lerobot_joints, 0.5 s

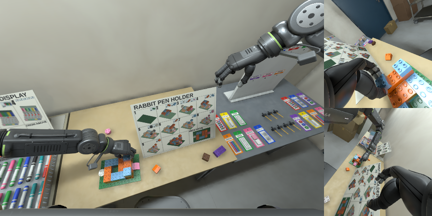R joints 95 65 -78 105 123 -79 -44, 449 -218 422, 0 0 -100, 6 100 0, 51, tips 13 8 105, 20 71 105, 6 71 105, -8 34 55, -18 33 50. L joints 75 63 -122 121 73 -20 -25, 328 162 90, 0 -1 -100, -16 99 -1, 31, tips 13 -16 105, 20 -59 105, 5 -59 105, -9 -36 47, -19 -35 43. Torso joints 818. Base. Head 0 52. Camera 129 0 701, 62 0 -78, 0 -100 0
{"right_j1.pos": 94.9, "right_j2.pos": 65.5, "right_j3.pos": -77.6, "right_j4.pos": 105.3, "right_j5.pos": 122.6, "right_j6.pos": -78.8, "right_j7.pos": -44.4, "right_grip.pos": 64, "right_thumb_x.pos": 12.8, "right_thumb_y.pos": 7.5, "right_thumb_z.pos": 104.6, "right_index_x.pos": 19.6, "right_index_y.pos": 71.2, "right_index_z.pos": 105.1, "right_middle_x.pos": 5.5, "right_middle_y.pos": 71.5, "right_middle_z.pos": 105.3, "right_ring_x.pos": -8.4, "right_ring_y.pos": 33.6, "right_ring_z.pos": 55.4, "right_little_x.pos": -18.1, "right_little_y.pos": 32.6, "right_little_z.pos": 49.9, "left_j1.pos": 74.9, "left_j2.pos": 63.3, "left_j3.pos": -122.5, "left_j4.pos": 120.9, "left_j5.pos": 73.5, "left_j6.pos": -20.3, "left_j7.pos": -24.9, "left_grip.pos": 38, "left_thumb_x.pos": 13.1, "left_thumb_y.pos": -15.5, "left_thumb_z.pos": 104.8, "left_index_x.pos": 20.3, "left_index_y.pos": -58.9, "left_index_z.pos": 105.2, "left_middle_x.pos": 5.4, "left_middle_y.pos": -59.0, "left_middle_z.pos": 105.3, "left_ring_x.pos": -8.9, "left_ring_y.pos": -36.0, "left_ring_z.pos": 47.2, "left_little_x.pos": -18.7, "left_little_y.pos": -35.5, "left_little_z.pos": 43.2, "t1.pos": 817.8, "forward.pos": 0.0, "left.pos": 0.0, "turn_left.pos": 0.0, "pan.pos": 0.0, "tilt.pos": 51.6}

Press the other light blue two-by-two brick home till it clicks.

{"right_j1.pos": 94.9, "right_j2.pos": 65.5, "right_j3.pos": -77.6, "right_j4.pos": 105.4, "right_j5.pos": 122.6, "right_j6.pos": -78.8, "right_j7.pos": -44.3, "right_grip.pos": 64, "right_thumb_x.pos": 13.0, "right_thumb_y.pos": 7.7, "right_thumb_z.pos": 104.6, "right_index_x.pos": 20.4, "right_index_y.pos": 71.8, "right_index_z.pos": 105.4, "right_middle_x.pos": 5.5, "right_middle_y.pos": 71.3, "right_middle_z.pos": 105.2, "right_ring_x.pos": -8.4, "right_ring_y.pos": 33.6, "right_ring_z.pos": 55.6, "right_little_x.pos": -17.5, "right_little_y.pos": 32.8, "right_little_z.pos": 49.1, "left_j1.pos": 77.8, "left_j2.pos": 66.6, "left_j3.pos": -122.1, "left_j4.pos": 124.5, "left_j5.pos": 74.1, "left_j6.pos": -24.7, "left_j7.pos": -24.5, "left_grip.pos": 56, "left_thumb_x.pos": 12.9, "left_thumb_y.pos": -9.1, "left_thumb_z.pos": 104.8, "left_index_x.pos": 20.3, "left_index_y.pos": -69.1, "left_index_z.pos": 105.2, "left_middle_x.pos": 5.4, "left_middle_y.pos": -69.1, "left_middle_z.pos": 105.3, "left_ring_x.pos": -8.4, "left_ring_y.pos": -33.5, "left_ring_z.pos": 51.4, "left_little_x.pos": -18.1, "left_little_y.pos": -33.7, "left_little_z.pos": 46.9, "t1.pos": 817.9, "forward.pos": 0.0, "left.pos": 0.0, "turn_left.pos": 0.0, "pan.pos": 0.2, "tilt.pos": 51.7}
